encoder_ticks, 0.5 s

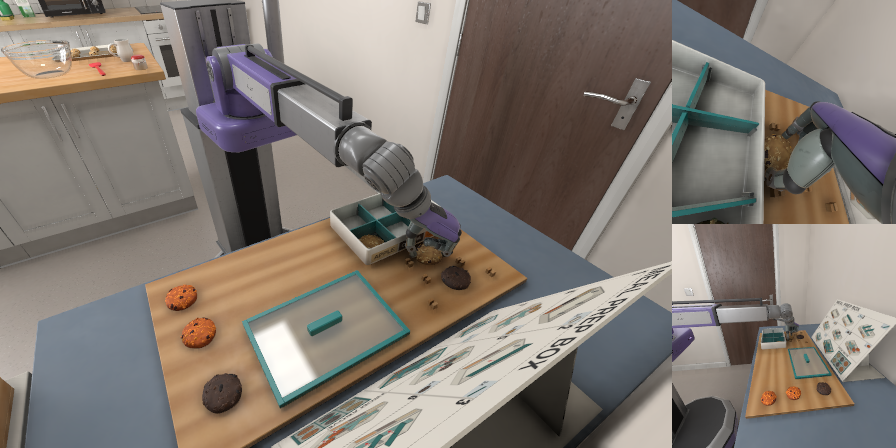R joints 5 90 225 32 -73 -65, 802 29 28, -1 -2 -100, 57 82 -2, 26, tips 15 14 122, 15 78 123, 7 33 80, -8 29 72, -17 31 64. Torso joints 612. Base. Camera 1093 -429 511, -62 47 -63, 60 80 0
2111,3072,225,2413,1216,1305,26,15,14,122,15,78,123,7,33,80,-8,29,72,-17,31,64,612,0,0,2048

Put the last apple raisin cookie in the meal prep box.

2111,3087,225,2410,1202,1313,11,15,20,121,16,71,123,7,33,76,-8,29,68,-16,31,63,612,0,0,2048
